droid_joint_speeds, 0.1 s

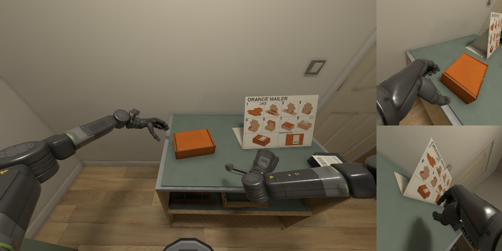R joints 83 53 -123 126 -4 -112 118, 444 -344 900, 44 -50 -75, 65 -39 65, 11, tips 15 28 124, 16 65 125, 6 44 74, -10 41 66, -21 39 59. L joints 78 39 -89 62 135 -43 -10, 602 140 915, -26 -64 -72, -93 37 0, 80, tips 15 1 124, 21 -94 125, 4 -94 125, -12 -95 122, -27 -95 107. Torso joints 297. Base. Head 0 38. Camera 98 0 1397, 76 0 -65, 0 -100 0

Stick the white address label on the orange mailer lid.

[-0.48, 0.37, 0.32, -0.31, -0.40, -0.11, 0.07, 0.90, 0.007, 0.037, -0.007, 0.008, -0.045, -0.006, 0.000, 0.000, 0.000, 0.000, 0.000, 0.000, 0.000, 0.000, 0.000, -0.02, -0.01, 0.01, -0.03, 0.01, 0.00, -0.02, 0.17, 0.000, 0.000, 0.000, 0.000, 0.000, 0.000, 0.000, 0.000, 0.000, 0.000, 0.000, 0.000, 0.000, 0.000, 0.000, 0.008, 0.000, 0.000, 0.00, 0.00, 0.00]
